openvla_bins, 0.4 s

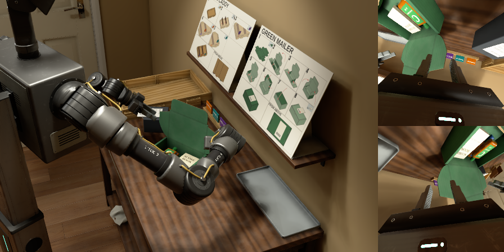R 106 79 1746, -6 14 99, -100 -6 -6, 45. L -155 -48 1933, 77 51 37, -12 -45 88, 45. Base. Camera 1969, 0 -84 -55

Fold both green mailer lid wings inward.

130 118 140 137 111 117 104 128 128 128 128 128 128 103 128 128 128
